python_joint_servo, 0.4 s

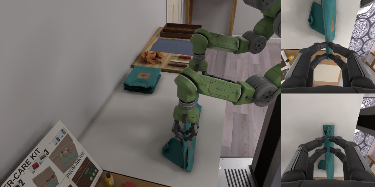R joints -20 -52 82 80 125 142 -20, 348 -98 172, 0 1 -100, -97 25 0, 0, tips 18 -9 145, 18 7 144, -18 8 144, -18 -9 145. L joints 17 -23 72 66 65 -154 34, 444 304 192, 0 0 -100, -97 25 0, 0, tips 19 7 145, 18 -8 145, -18 -8 145, -18 8 145. Torso joints 778. Base. Camera 538 1052 916, 8 -82 -57, -100 -6 -5
right.servo_j([-0.351, -0.900, 1.429, 1.391, 2.187, 2.470, -0.353])
right.gripper.move(0.000)
right.move_thumb(0.018, -0.009, 0.145)
right.move_index(0.018, 0.007, 0.144)
right.move_middle(-0.018, 0.008, 0.144)
right.move_ring(-0.018, -0.009, 0.145)
left.servo_j([0.288, -0.397, 1.253, 1.157, 1.141, -2.687, 0.597])
left.gripper.move(0.000)
left.move_thumb(0.019, 0.007, 0.145)
left.move_index(0.018, -0.008, 0.145)
left.move_middle(-0.018, -0.008, 0.145)
left.move_ring(-0.018, 0.008, 0.145)
torso.move(0.778)
base.move(0.000, 0.000, 0.000)

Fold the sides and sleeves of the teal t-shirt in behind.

right.servo_j([-0.357, -0.915, 1.444, 1.397, 2.176, 2.485, -0.358])
right.move_thumb(0.018, 0.020, 0.126)
right.move_index(0.018, -0.033, 0.113)
right.move_middle(-0.018, -0.032, 0.113)
right.move_ring(-0.018, 0.033, 0.113)
left.servo_j([0.294, -0.415, 1.281, 1.153, 1.157, -2.705, 0.599])
left.move_thumb(0.019, -0.022, 0.125)
left.move_index(0.018, 0.034, 0.112)
left.move_middle(-0.018, 0.034, 0.112)
left.move_ring(-0.018, -0.033, 0.113)
